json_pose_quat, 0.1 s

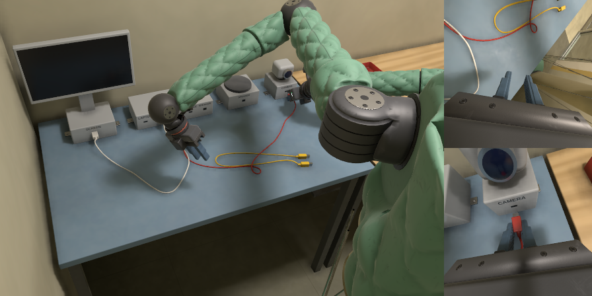R 814 359 37, 56 38 -74, 56 -83 0, 17. L 281 619 140, 9 -51 -85, -37 -81 45, 28. Base. Camera -611 412 1042, 72 11 -69, 20 -98 5
{"right": {"position": [0.814, 0.359, 0.037], "rotation": [0.106, -0.890, -0.276, -0.346], "gripper": 0.017}, "left": {"position": [0.281, 0.619, 0.140], "rotation": [0.255, 0.947, -0.171, 0.094], "gripper": 0.028}, "base": [0.000, 0.000, 0.000]}

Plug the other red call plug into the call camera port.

{"right": {"position": [0.816, 0.360, 0.037], "gripper": 0.000}, "left": {"position": [0.281, 0.618, 0.141]}}
